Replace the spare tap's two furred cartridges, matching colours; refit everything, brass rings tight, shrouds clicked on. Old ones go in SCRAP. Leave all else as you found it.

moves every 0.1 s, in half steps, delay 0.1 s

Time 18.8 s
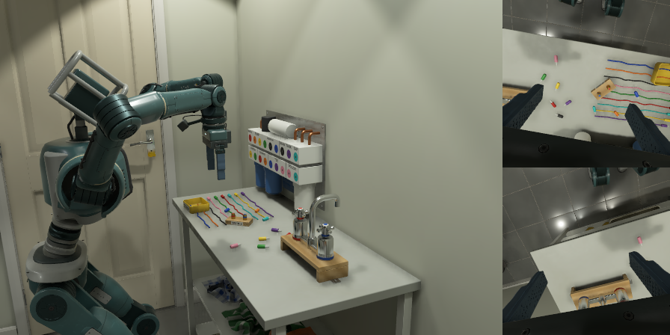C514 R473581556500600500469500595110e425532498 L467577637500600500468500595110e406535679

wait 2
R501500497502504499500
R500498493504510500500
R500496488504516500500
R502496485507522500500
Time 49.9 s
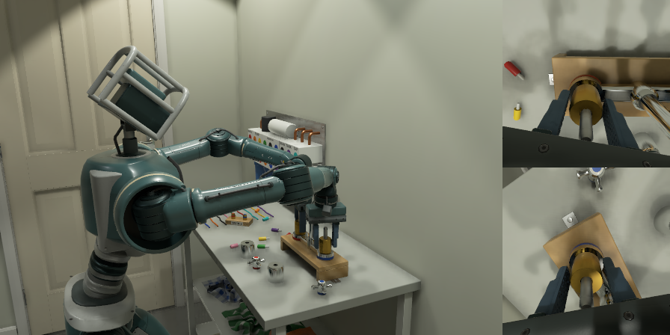C514 R552641561500600500401500490045e523572493 L538642598500600500517500401044e471572628

R500500500500454500460 L500500500500454500460
R500500500500412500460 L500500500500412500462
R500500500498388501500 L500500500500388500500
R500500500498384501500 L500500500500384500500
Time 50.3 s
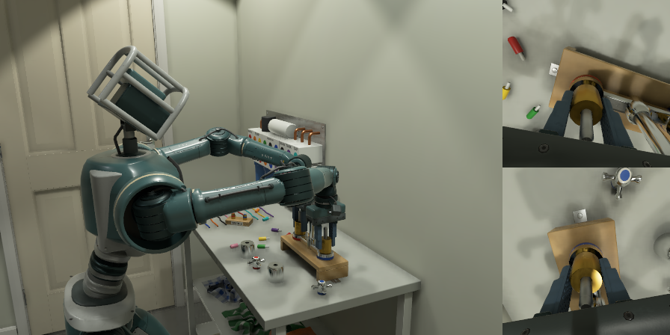C514 R552641561500600500413500450036e523573493 L538642598500600500555500417036e470571628

R500500500498384501500 L500500500500384500500
R500500500498384501500e500502500 L499500498501384502500e503482486
R500500500498384501500 L499500498501384502500
R500500500498384501500 L499500498500384500500
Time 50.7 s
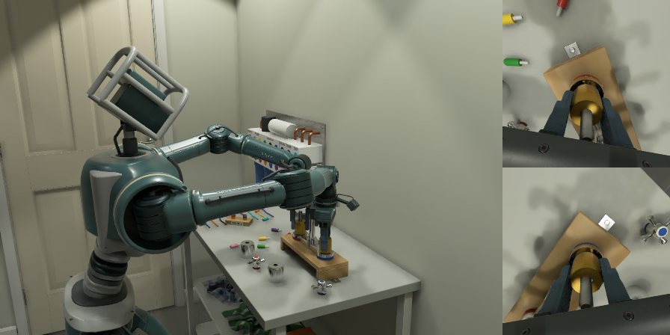C514 R552641561500600501479501402036e523574492 L538642598500600500599500485036e471568626

R499502498498382501500 L499500498498384501500
R499502498498398501510 L499500498499398503510
R499502498498476501508 L499500498498476501508
R500500500498562501500 L500500500500560500500
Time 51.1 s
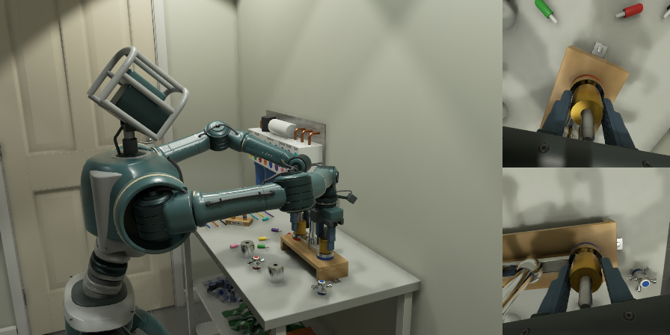C514 R552641561500600501550501413045e523576492 L538642598500600500583500555043e471565624

R499498503500606500500 L501500502500606500500
R501500502499616498500 L501500502500616500500
R502500499499616498500e497486502 L500500500500616500500
R500500500500616500500 L500500500500618500500
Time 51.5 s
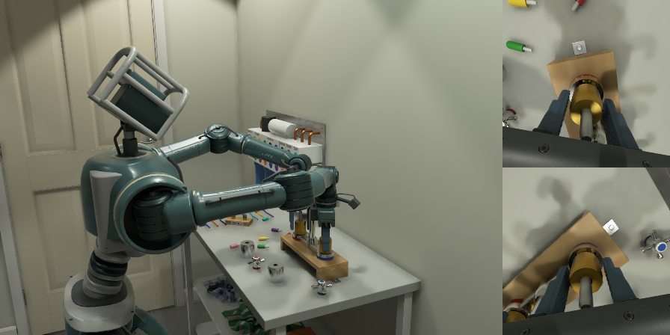C514 R552641561500600500479500402044e523575492 L538642598500600500599500485044e471568626

R500498500502616499500 L500500500500616500500
R500500500502616499500 L500500500500616500500
R500500500500616500500 L500500500499616498500e499506506
R500500500500602500460 L500500500499600498460
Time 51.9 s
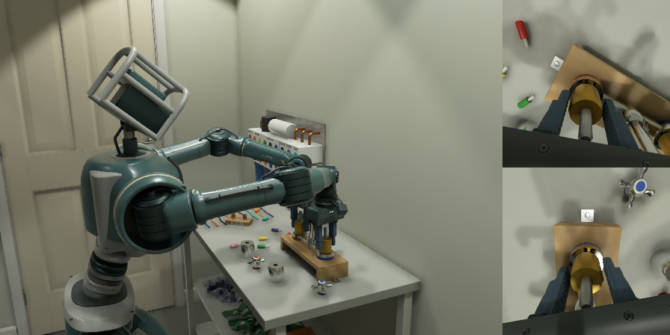C514 R552641561500600500414500450044e523573493 L538642598500600500555500417044e471571627

R500500500500524500460 L500500500500524500460
R499500498500438500460 L500502500500440500462
R500500500500392500500 L502502499500394500500
R500500500498384501500 L500502500500384500500
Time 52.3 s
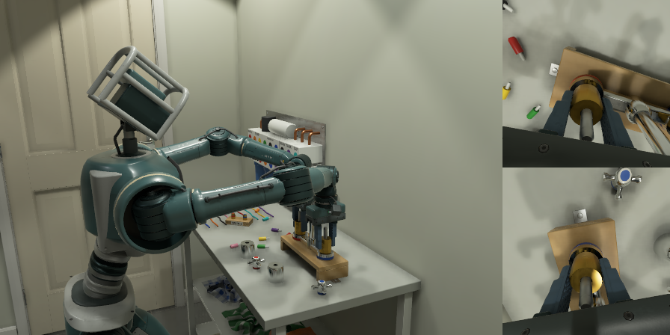C514 R552641561500600500414500450037e523573493 L538642598500600500555500417036e470571628

R500500500498384501500 L500502500500382500500
R500502500498384501500 L500502500500382500500
R500502500498384501500 L500502500498384501500e503482489
R500502500498384501500 L500502500498384501500
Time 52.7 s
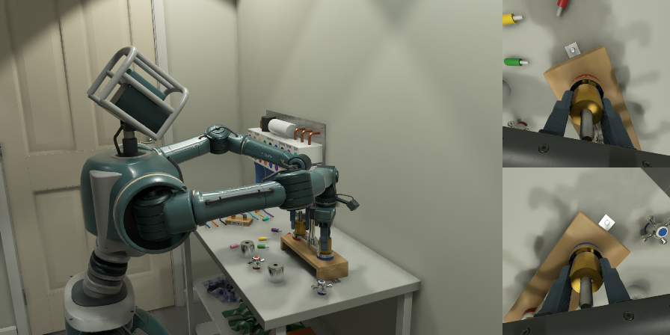C514 R552641561500600501479501402037e523575492 L538642598500600500599500486036e471569627

R499502498498384501500 L500502500498384501500
R499502498498400501510e500500500 L500502500500400500510
R499502498498478501508 L500502500500476500508
R500500500498560501500 L500500500498560501500
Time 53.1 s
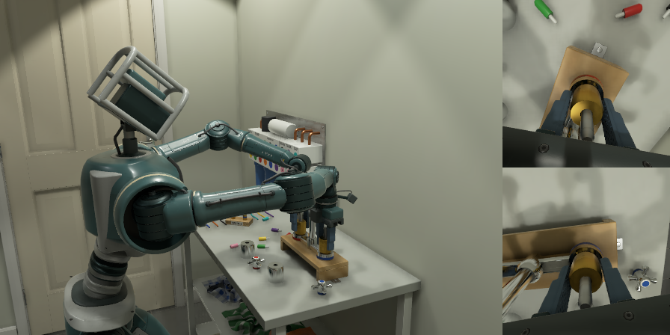C514 R552641560500600501550501413044e523576492 L538642598500600501583499555044e471565624

R501500502499606498500 L500500500498606501500
R501500502499616498500 L500500500500616500500
R500500500500616500500 L500500500500616500500
R500498500500616500500 L500500500500618500500
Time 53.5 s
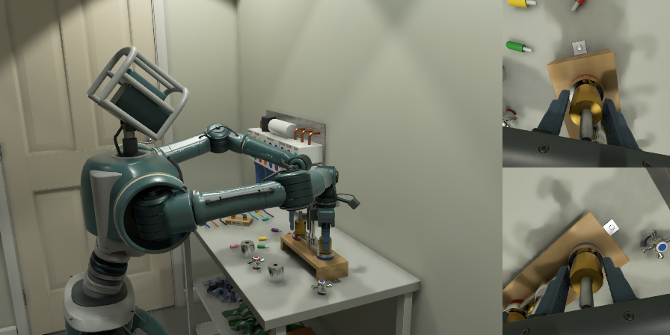C514 R552641561500600500479500402045e523575493 L538642598500600500599500485044e471567626

R500500500502616499500 L500500500499616498500
R500500500501616497500e498486504 L500500500499616498500
R501500497500616500500 L500500500500616500500
R500498500500608500500 L500500500500608500500
